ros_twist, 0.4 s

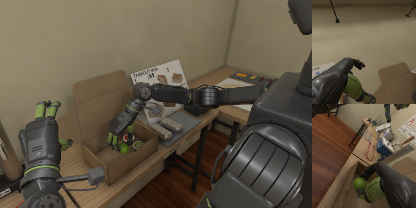R 486 183 921, 3 3 -100, 10 99 4, 33, tips 15 21 125, 24 68 125, 6 69 125, -10 43 56, -22 42 51. L 465 378 1128, 75 -56 -34, -41 1 -91, 89, tips 15 5 124, 24 -99 125, 6 -99 125, -10 -40 66, -21 -39 60. Base. Camera 23 506 1412, 59 -65 -49, -73 -68 2

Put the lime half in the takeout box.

right_twist: {linear: {x: 0.003, y: 0.004, z: -0.149}, angular: {x: 0.00, y: 0.00, z: 0.00}}
right_gripper: {position: 0.018}
right_thumb: {thumb_x: 0.000, thumb_y: 0.000, thumb_z: 0.000}
right_index: {index_x: 0.000, index_y: 0.000, index_z: 0.000}
right_middle: {middle_x: 0.000, middle_y: 0.000, middle_z: 0.000}
right_ring: {ring_x: 0.000, ring_y: 0.000, ring_z: 0.000}
right_little: {little_x: 0.000, little_y: 0.000, little_z: 0.000}
left_twist: {linear: {x: 0.000, y: 0.000, z: 0.000}, angular: {x: 0.00, y: 0.00, z: 0.00}}
left_gripper: {position: 0.088}
left_thumb: {thumb_x: 0.000, thumb_y: 0.000, thumb_z: 0.000}
left_index: {index_x: 0.000, index_y: 0.000, index_z: 0.000}
left_middle: {middle_x: 0.000, middle_y: 0.000, middle_z: 0.000}
left_ring: {ring_x: 0.000, ring_y: 0.000, ring_z: 0.000}
left_little: {little_x: 0.000, little_y: 0.000, little_z: 0.000}
cmd_vel: {linear: {x: 0.000, y: 0.000}, angular: {z: 0.000}}
